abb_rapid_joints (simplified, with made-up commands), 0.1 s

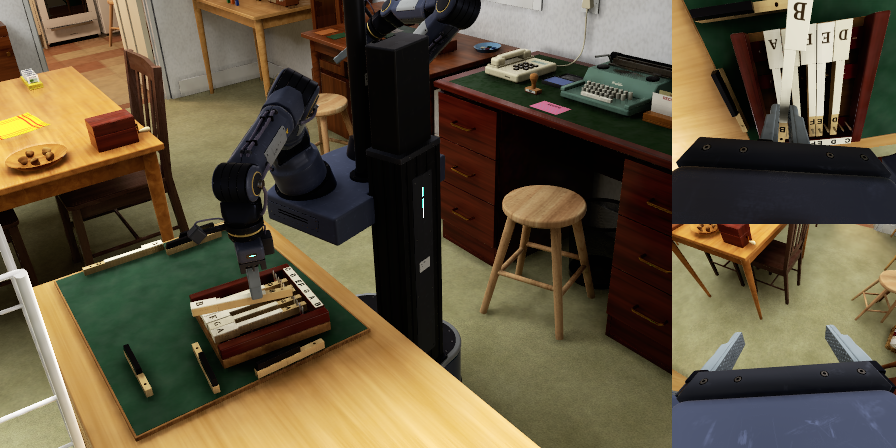R joints 13 -44 -14 137 13 37 119, 296 -308 247, 80 14 -59, 24 -97 9, 110. L joints -19 -46 -119 52 -31 81 120, -311 631 112, 0 0 -100, 84 -54 0, 11. Torso joints 461. Base. Camera -1220 1289 844, 63 -61 -48, -73 -68 -9
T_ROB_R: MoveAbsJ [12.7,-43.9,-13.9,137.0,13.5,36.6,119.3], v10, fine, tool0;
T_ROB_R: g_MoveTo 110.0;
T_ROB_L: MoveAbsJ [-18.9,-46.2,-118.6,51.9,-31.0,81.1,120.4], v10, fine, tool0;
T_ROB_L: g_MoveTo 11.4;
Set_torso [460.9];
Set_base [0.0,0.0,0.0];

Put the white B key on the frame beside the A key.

T_ROB_R: MoveAbsJ [12.7,-43.8,-13.9,137.0,13.5,36.5,119.3], v10, fine, tool0;
T_ROB_L: MoveAbsJ [-19.1,-48.2,-120.6,48.0,-30.7,81.9,124.9], v200, fine, tool0;
T_ROB_L: g_MoveTo 0.1;
Set_base [-0.1,-0.1,0.0];
